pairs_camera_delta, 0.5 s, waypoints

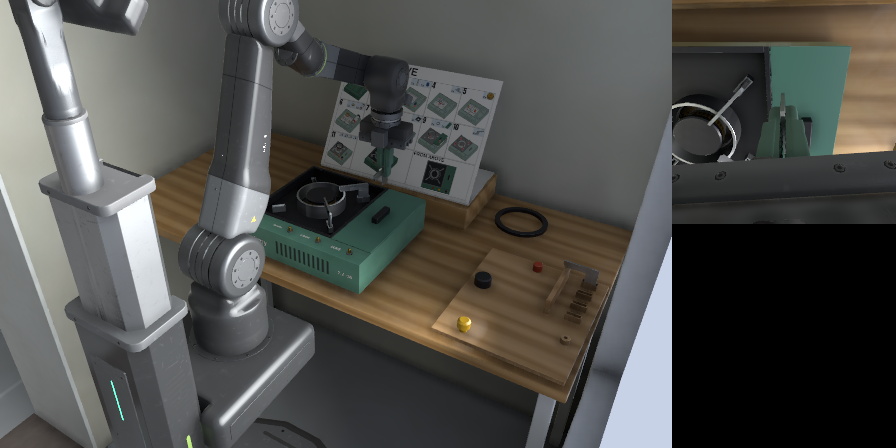R 111 -123 1391, 1 84 55, 88 25 -41, 3. Base. Camera 829, -1 -84 -55

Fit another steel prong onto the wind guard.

position x=-145 y=-42 z=+89 rotation rx=+0.0 ry=-29.1 rz=-18.6 grip=-3
